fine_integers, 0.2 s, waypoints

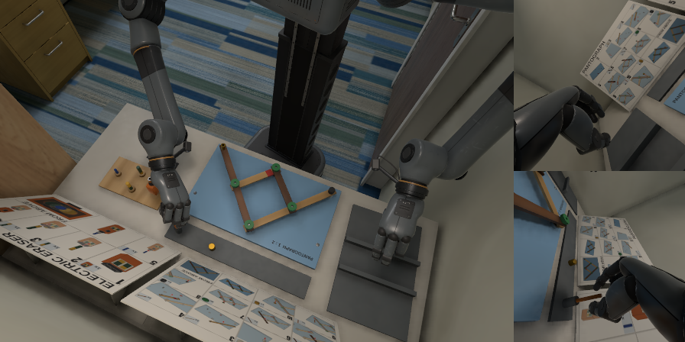R 638 43 909, 55 10 -83, 24 93 27, 10, tips 17 28 124, 25 65 125, 6 44 75, -13 40 67. L 418 504 979, 35 30 -88, -92 -3 -38, 29, tips 17 -24 123, 26 -70 124, 6 -70 124, -13 -40 66. Base. Camera 748 364 1696, -40 -26 -88, -58 81 3
63752,4276,90854,4257,25314,2640,1016,1700,2765,12376,2513,6503,12514,560,4359,7500,-1309,4015,6682,41813,50368,97915,-19676,17899,-835,2939,1664,-2384,12318,2559,-6967,12448,560,-6978,12450,-1310,-4013,6631,0,0,0

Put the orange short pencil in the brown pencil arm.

63989,4288,90538,4360,25260,2674,1026,1700,2861,12374,2532,6496,12500,560,4359,7429,-1309,4014,6610,41728,50310,97975,-19676,17900,-835,2941,1668,-2406,12318,2541,-6974,12445,560,-7035,12385,-1331,-4032,6619,3,6,-7
